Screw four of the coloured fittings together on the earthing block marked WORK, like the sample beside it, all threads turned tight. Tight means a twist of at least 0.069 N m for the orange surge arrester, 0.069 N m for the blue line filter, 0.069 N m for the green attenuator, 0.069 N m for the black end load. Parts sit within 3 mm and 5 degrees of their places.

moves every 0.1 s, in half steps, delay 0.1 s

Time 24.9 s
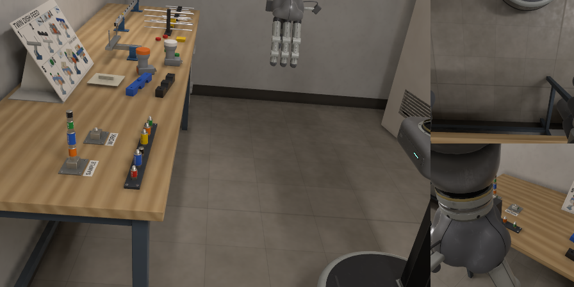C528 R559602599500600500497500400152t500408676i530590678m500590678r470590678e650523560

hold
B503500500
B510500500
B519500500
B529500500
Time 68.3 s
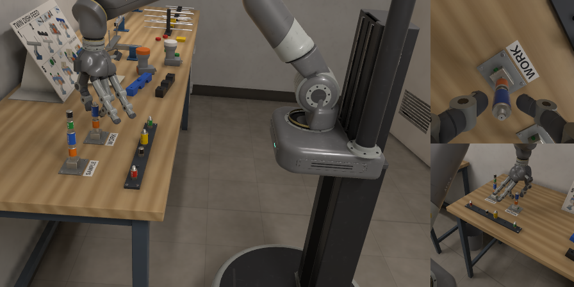C528 R422641552499600498580500440032t500471676i530619662m500527678r470623658e517540556

R498502499
Rm500494499
R500502500t500505500m500494499
Rt500505500m500494500
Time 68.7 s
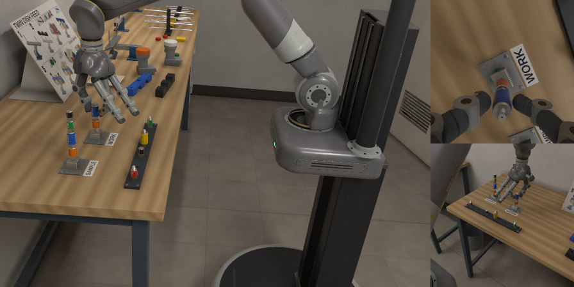C528 R422641551500600500587500450023t500475676i530623658m500522678r470622660e516541556

hold
Rt500501500m500498500
Rt500505498i500499501m500492496r500501499
R500502500t500509496i500495505m500485493r500497503
R502502501500514500500t500511495i500491508m500483492r500493506
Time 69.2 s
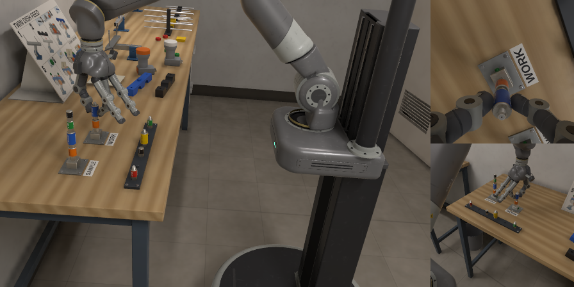C528 R422641551500600500587500450017t500478676i530624658m500519678r470622660e516541556

R500500500500546500500t500511496i500491507m500483493r500491507
R500500500500574500500i500492506r500491506
R500498500500592500500i500492506r500493505
R500498500500600500500i500492505r500494504
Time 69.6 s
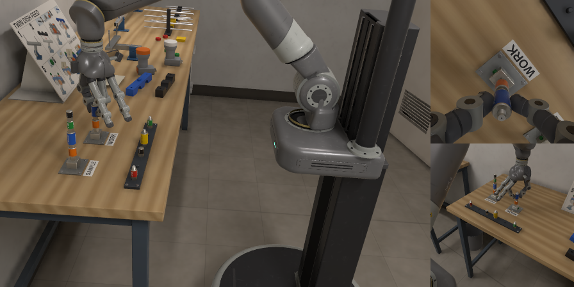C528 R422641551500600500572500431015t500479675i530615665m500518677r470614666e516541554

R500500500500604500500i500493505r500492505
R502500501500604500500i500496502r500495503
R502500501500602500500i500496502r500496502e500500469
R502500501500602500500i500499500r500497501
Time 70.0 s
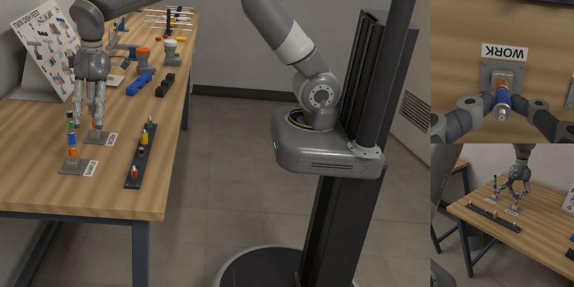C528 R422641551500600500494500400015t500479675i530607671m500518677r470604672e516541549

R502500501500604500500i500496502r500497502
R502500501500604500500i500495502r500496502
R502500501501606498500
R502500501501608498500i500495502r500498501
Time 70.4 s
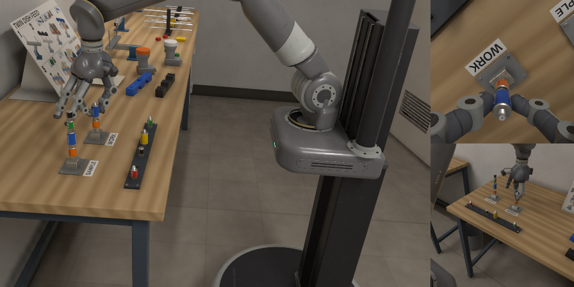C528 R422641551500600500425500434015t500479675i530602673m500518677r470601674e516541543

R502500501500608500500i500495502r500498501
R502500501500608500500
R502500501500608500500e499510464
R502500501500608500500
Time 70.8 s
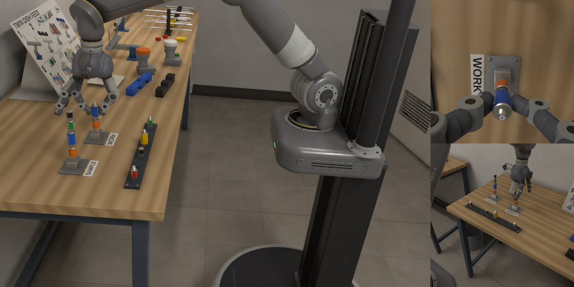C528 R422641551500600500401500512015t500480675i530596676m500518677r470598675e515543537

R502500501500608500500
R502500501500608500500
R502500501500608500500
R503500499500608500500
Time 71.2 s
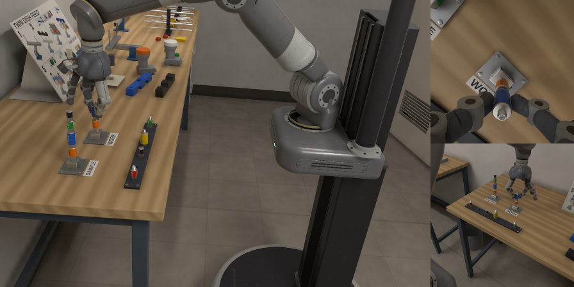C528 R422641551500600500442500581015t500479675i530595676m500518677r470598676e515545529

R502500501500608500500e495522459
R502500501498608499500
R503500499500608500500
R502502501501608498500
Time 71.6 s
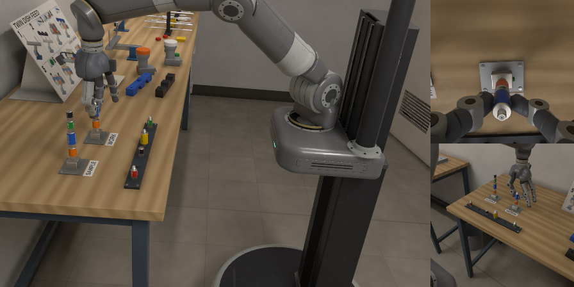C528 R422641551500600500521500598015t500479675i530595676m500518677r470598676e514550521

R502502501501608498500
R502502501500608500500
R503502499500608500500
R500502500500610500500e489544460
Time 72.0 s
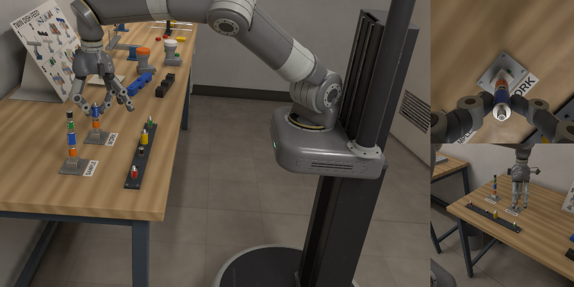C528 R422641551500600500587500550015t500479675i530595676m500518677r470598676e512556513

R500502500500608500500
R500502500500606500500
R502502501500596500500
R500502500500576500500t500508497m500487495
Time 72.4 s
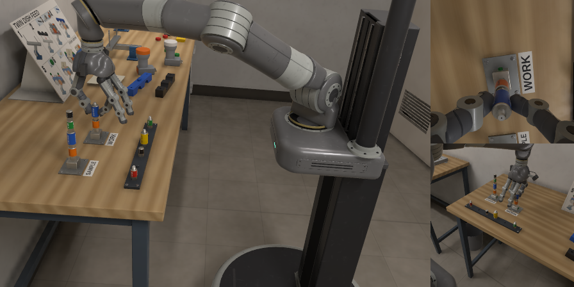C528 R422641551500600500595501469015t500479675i530595676m500518677r470598676e510566506

R500502500498540499500t500503499m500496499
R502500501498502499500t500499500m500501500
R502502501500462500500t500498500m500502500
R500502500500432500500t500497500m500503500
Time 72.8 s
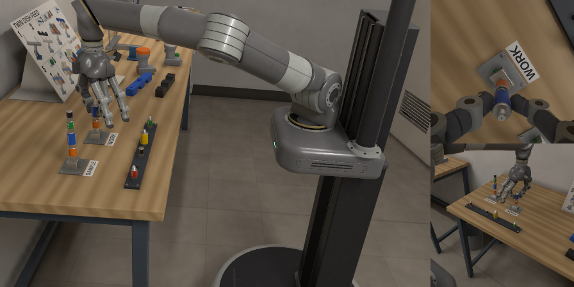C528 R422641551500600500580500440017t500478675i530595676m500519678r470598676e509570503

R500500500500410500500t500496500m500504500
R500498500500396500500t500495500i500514493m500505500r500513492
R500498500500392500500t500497500i500517491r500516490e510462530
R499498502500392500500i500517490m500503500r500516490
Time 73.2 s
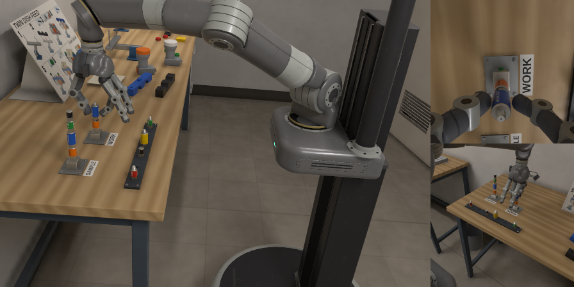C528 R422642551500600500600500500025t500474676i530597675m500523678r470600674e511562509

R500498500500392500500i500516489r500516489
R500498500500392500500i500513490r500512491
R500498500500392500500i500510492r500508493
R500500500499392502500r500504496
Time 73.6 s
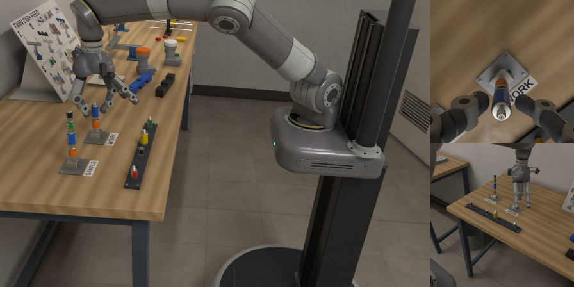C528 R422641551500600500567500574029t500473676i530619662m500525678r470620661e512554517

R500500500499392502500
R500498500500392500500r500505496
R500498500500392500500i500501499r500505496e505484531
R500500500500392500500
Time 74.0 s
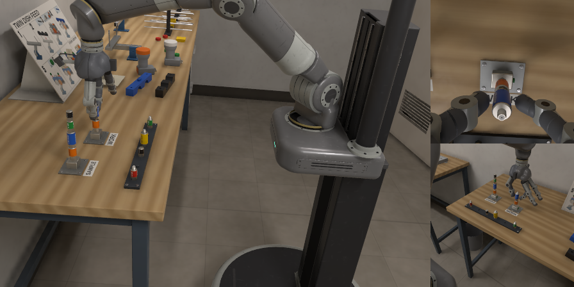C528 R422641551500600500489500599029t500473676i530624658m500526678r470620661e514548525

R500500500500394500500
R500498500500394500500
R502498501500392500500
R500500500500392500500
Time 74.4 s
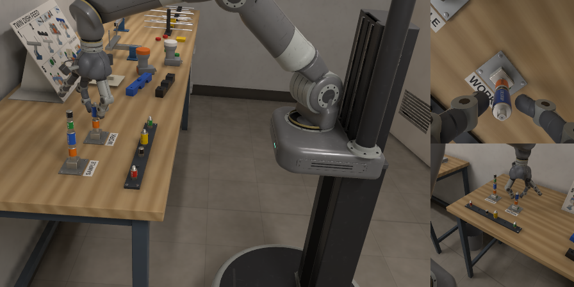C528 R422641551500600500419500559029t500473676i530625657m500526678r470625657e515545532

R500500500500392500500
R500500500500392500500
R500498500500392500500
R500500500500394500500e498496522
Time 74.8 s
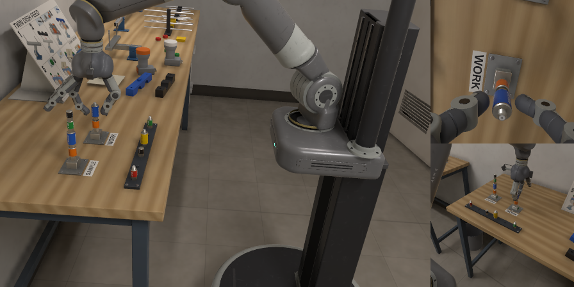C528 R422641551500600500402500479029t500473676i530625657m500526678r470625657e516542540

R499500502500396500500
R500500500500396500500
R502498501500396500500
R502498501500398500500
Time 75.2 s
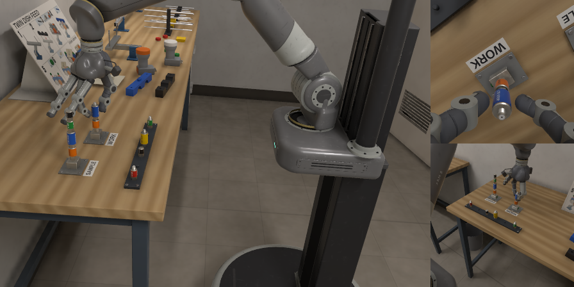C528 R422641551500600500448500414029t500473676i530625657m500526678r470625657e516541546

R500500500500398500500
R500500500500398500500
R499500502500398500500
R500500500500398500500
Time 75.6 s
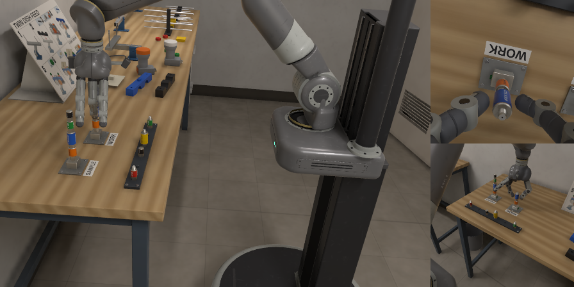C528 R422641551500600500525500403029t500473676i530625657m500526678r470625657e516541552

R500500500500406500500t500504500m500496500e499502513
R500500500500422500500
R500500500500450500500t500504500m500496500
R500500500500478500500t500504500m500496500
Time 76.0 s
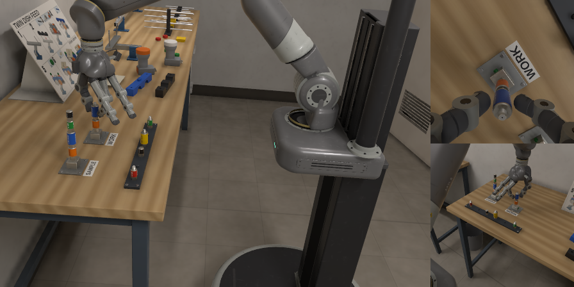C528 R422641551500600500582500443025t500475676i530625657m500523678r470625657e516541555

Rt500504500m500496500
Rt500504500m500496500
Rt500500501m500499500
R500500500500522500500t500504499i500498502m500493498r500498501
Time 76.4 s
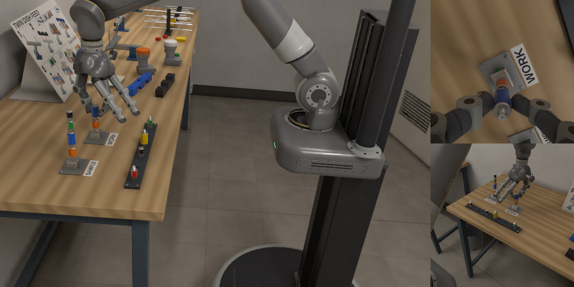C528 R422641551500600500587500451018t500478676i530625657m500520678r470625657e516541556

R500500500500554500500t500508497i500493506m500487495r500494505
R500500500500580500500t500512495m500483493r500493506
R500500500500594500500i500492506r500492506
R500498500500602500500t500512496i500492506m500483494r500492506
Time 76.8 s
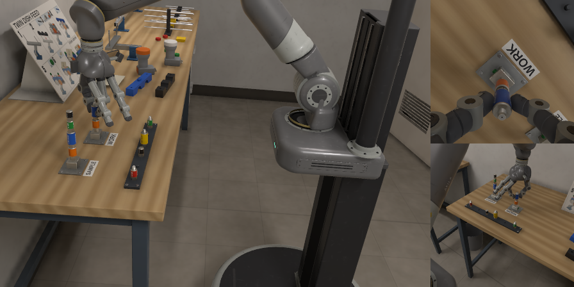C528 R422641551500600500564500423016t500479676i530620661m500518678r470620661e516541554

R500498500500604500500i500492506r500492506
R500498500500602500500i500492505r500492505
R500498500500604500500i500492505r500492505
R500500500500604500500i500492505m500483493r500492505
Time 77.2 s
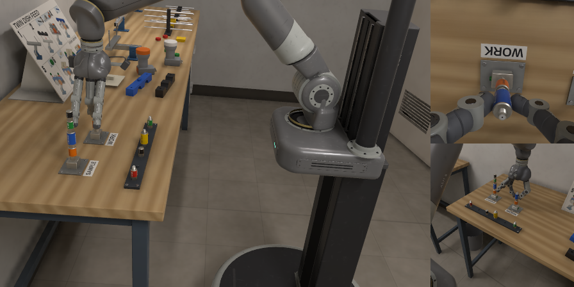C528 R422641551500600500490500400015t500479676i530611668m500518678r470611668e516541549

R500500500500602500500i500492505r500492505
R500500500501602498500i500492505r500492505e499504467
R500500500500606500500
R500500500500608500500
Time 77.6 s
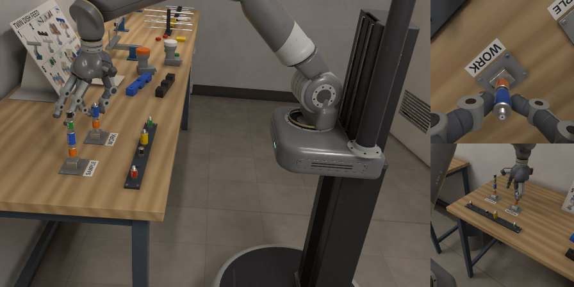C528 R422641551500600500422500438015t500480676i530601674m500518678r470601674e515542543

R502500501500608500500
R500500500500608500500
R500500500500608500500
R500500500500608500500e496514465
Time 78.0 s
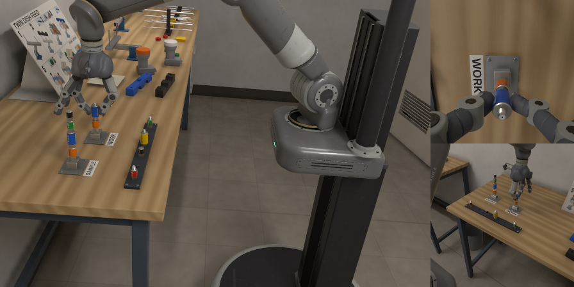C528 R422641551500600500401500516015t500479676i530598676m500518678r470598675e515543537

R500500500500608500500
R500500500500608500500
R500500500500608500500
R500500500500608500500
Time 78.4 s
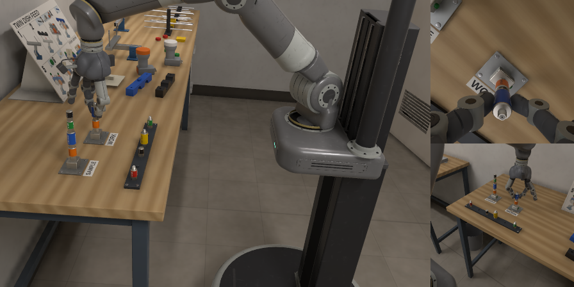C528 R422641551500600500446500584015t500479676i530598676m500518678r470598675e515546529

R500500500500608500500
R500500500500608500500e493524458
R500500500500608500500
R500500500500608500500
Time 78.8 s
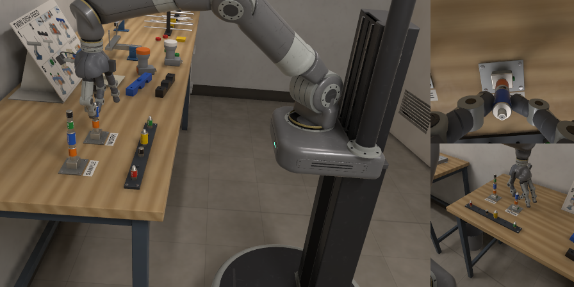C528 R422641551500600500526500597015t500479676i530598676m500518678r470598675e513550521

R502500501500608500500
R500500500500608500500
R500502500500608500500
R500500500500608500500e488544462
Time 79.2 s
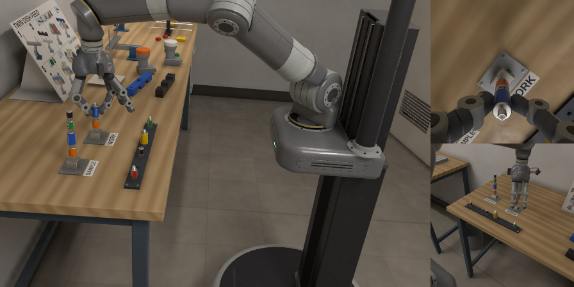C528 R422641551500600500589500546015t500479676i530598676m500518678r470598675e512556513

R500500500500608500500
R500502500500604500500
R502502501500592500500
R500500500500570500500t500508497m500489496
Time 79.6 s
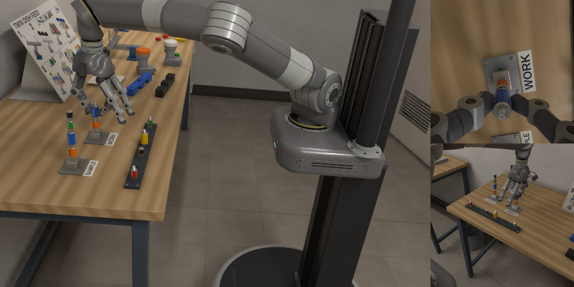C528 R422641551500600500594500466015t500479676i530598676m500518678r470598675e510566505

R500500500500532500500t500502499m500497499
R500502500500494500500t500499500m500501500
R500500500500456500500t500498500m500502500
R502500501500426500500t500497500m500503500
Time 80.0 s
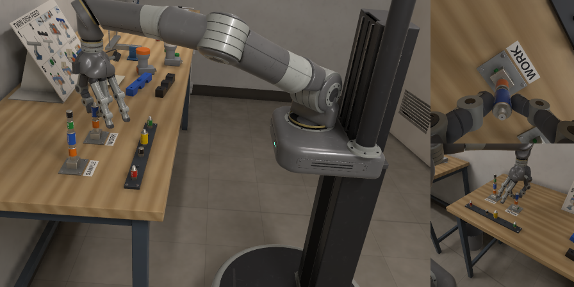C528 R422641551500600500579500439017t500479676i530598676m500519678r470598675e509569503

R501500503500406500500t500495500i500503498m500505500r500503498
R500500500500396500500t500494500i500514491m500505500r500514491
R500498500500392500500t500496500i500520487r500520487
R500498500500392500500i500519487r500519487
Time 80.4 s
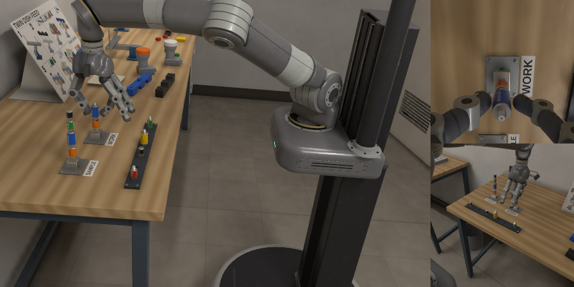C528 R422642551500600500600500505026t500474676i530602673m500524678r470602673e511561509

R499498502500392500500i500514490r500514490
R500500500500392500500i500508493r500508493e509472531
R500500500500392500500i500505496r500505496
R500498500500394500500
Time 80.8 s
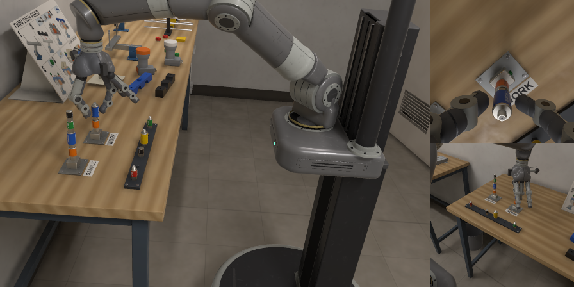C528 R422642551500600500563500577030t500472676i530622660m500526678r470622659e513553517

R500498500500394500500
R502500501500392500500
R500500500500392500500
R500498500500392500500
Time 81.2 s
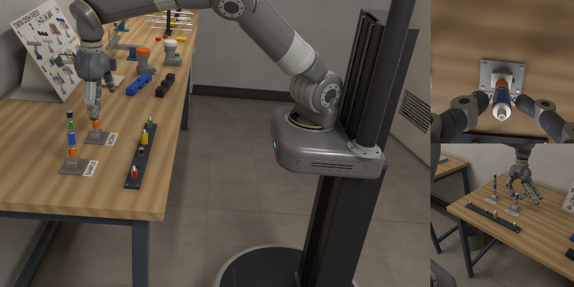C528 R422642551500600500485500599030t500472676i530625657m500526678r470625657e514548525

R500498500500392500500
R500500500498394499500e503488530
R502500501498392499500
R500500500500392500500
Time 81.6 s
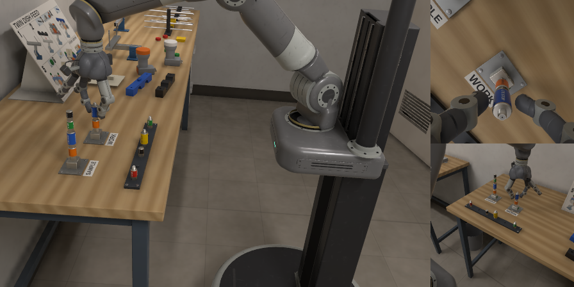C528 R422642551500600500417500555030t500472676i530624657m500526678r470625657e515544533

R500500500500392500500
R500500500500394500500
R499498502500392500500
R502498501500392500500
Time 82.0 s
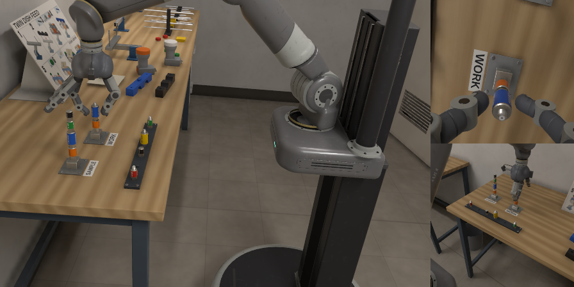C528 R422642551500600500403500475030t500472676i530624657m500526678r470625657e515542540

R500500500500396500500e501498522
R500502500500398500500
R500500500500398500500
R499498502500398500500
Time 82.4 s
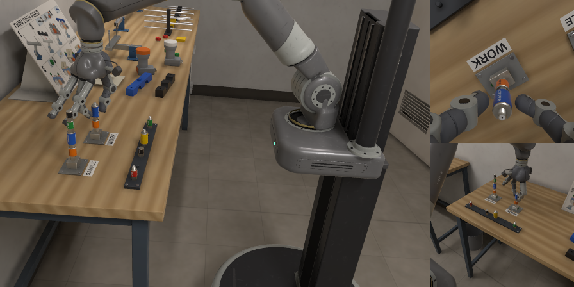C528 R422642551500600500451500413030t500472676i530624657m500526678r470625657e516541546

R500498500500398500500
R500500500500396500500
R500500500501396498500
R500500500501398498500t500503500m500498500
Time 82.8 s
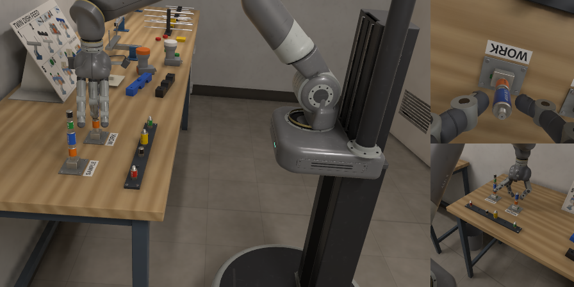C528 R422641551500600500529500404030t500472676i530624657m500526678r470625657e516541552

R500500500500410500500t500506500m500495500
R502500501500426500500
R500500500500456500500t500506500m500495500e500500504
R498500499498484499500t500506500m500495500
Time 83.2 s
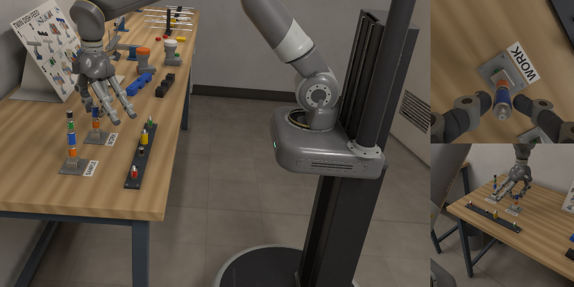C528 R422641552500600501583500445022t500476676i530624657m500522678r470625657e516541557

R500500500t500506500m500495500
Rt500502499m500497499
R501500498500504500500t500506497i500498502m500490496r500498502
R501502498500528500500t500512495i500494505m500481492r500494505
